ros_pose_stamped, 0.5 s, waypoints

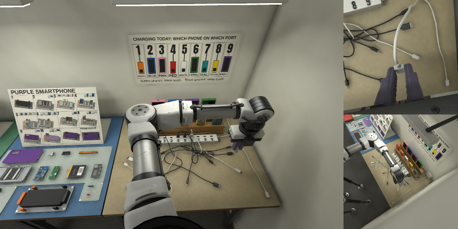R 633 -293 160, 8 0 -100, 0 -100 0, 15. Base. Head -3 44. Camera 252 -4 724, 72 -3 -69, -5 -100 0
pose: {position: {x: 0.6332, y: -0.2932, z: 0.1601}, orientation: {x: 0.999, y: 0.002, z: 0.038, w: 0.000}}
gripper: {position: 0.0147}
base: {forward: 0.0000, left: 0.0000, turn_left: 0.000}
head: {pan: -0.047, tilt: 0.767}

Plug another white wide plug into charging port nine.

pose: {position: {x: 0.7443, y: -0.2542, z: 0.1125}, orientation: {x: 0.944, y: 0.002, z: 0.331, w: 0.003}}
gripper: {position: 0.0005}
